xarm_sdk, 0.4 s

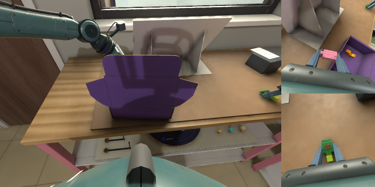R 495 -569 26, 45 13 -88, 28 -96 0, 31. L 562 41 128, 28 -58 -77, -92 -40 -3, 47. Base. Head 0 46. Camera 110 0 428, 70 0 -72, 0 -100 0
right.set_servo_cartesian([495.0, -568.9, 26.1, -179.8, -27.8, 16.1])
right.set_gripper_position(241)
left.set_servo_cartesian([562.3, 40.9, 128.5, -177.9, -40.0, -67.9])
left.set_gripper_position(365)
base.move(0.0, 0.0, 0.0)
head.move(0.1, 45.7)

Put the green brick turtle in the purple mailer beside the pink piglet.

right.set_gripper_position(1)
left.set_servo_cartesian([464.4, -16.6, 119.2, -180.1, -36.2, -88.2])
left.set_gripper_position(290)
base.move(0.1, 0.0, 0.0)
head.move(0.3, 45.6)
